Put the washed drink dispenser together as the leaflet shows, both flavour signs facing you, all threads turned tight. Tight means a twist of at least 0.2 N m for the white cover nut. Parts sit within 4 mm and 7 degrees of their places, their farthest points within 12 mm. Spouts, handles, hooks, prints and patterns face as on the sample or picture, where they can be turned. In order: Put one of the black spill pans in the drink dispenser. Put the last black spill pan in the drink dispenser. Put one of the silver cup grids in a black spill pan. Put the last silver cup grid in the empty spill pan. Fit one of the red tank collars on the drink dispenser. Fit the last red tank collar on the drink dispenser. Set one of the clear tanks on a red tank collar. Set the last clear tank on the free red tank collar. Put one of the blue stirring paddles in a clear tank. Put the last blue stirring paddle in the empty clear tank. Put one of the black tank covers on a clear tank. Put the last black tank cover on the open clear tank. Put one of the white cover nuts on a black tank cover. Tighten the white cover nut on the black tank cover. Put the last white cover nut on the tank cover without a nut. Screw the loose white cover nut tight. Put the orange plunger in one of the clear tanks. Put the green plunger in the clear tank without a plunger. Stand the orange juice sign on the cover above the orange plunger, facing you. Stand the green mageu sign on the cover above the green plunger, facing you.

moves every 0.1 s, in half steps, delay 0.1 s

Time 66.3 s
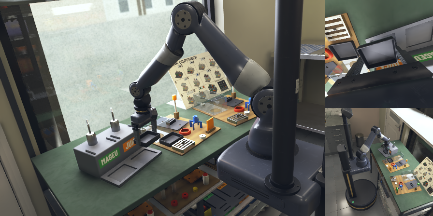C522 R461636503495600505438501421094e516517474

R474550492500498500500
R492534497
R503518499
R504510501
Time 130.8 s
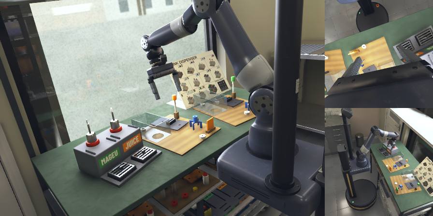C522 R496592520520594473419500441110e539504481

R533506523505538503500
R532506524506536502500
R532506524506538502500
R531504526506538502500
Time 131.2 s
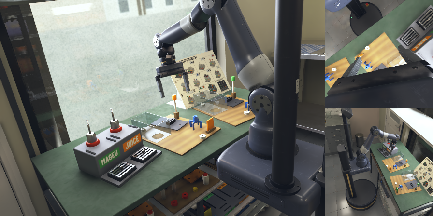C522 R503594526509596473405500470110e546502482

R531506526504538501500
R530506528504538501500
R530506528507538500500
R530506530507538500500
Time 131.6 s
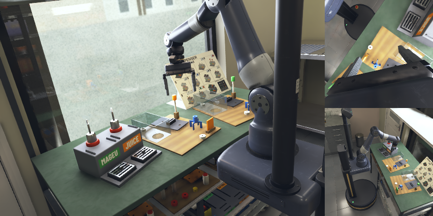C522 R509595531501597474400500495110e550501483

R528506529506536499500
R527506531506536499500
R526506530506534499500
R518502517504522498500
